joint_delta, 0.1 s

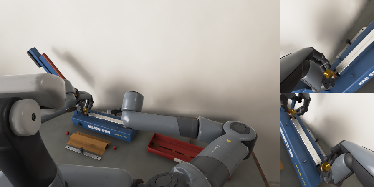R joints 66 64 -65 133 47 -76 75, 526 -58 108, 4 2 -100, 98 21 4, 27, tips 17 25 123, 25 69 124, 6 69 125, -13 40 67. L joints 43 61 -38 121 44 -80 36, 597 185 109, 10 18 -98, -94 33 -3, 28, tips 17 -25 123, 26 -69 125, 6 -69 124, -13 -40 66. Torso joints 531. Camera -93 -185 673, 83 9 -55, 10 -99 -2

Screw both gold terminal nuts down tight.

R479545523499561625329501t500500500i500500500m500500499r500500500 L533454460486416386651499t500500500i500500500m500500500r500500500
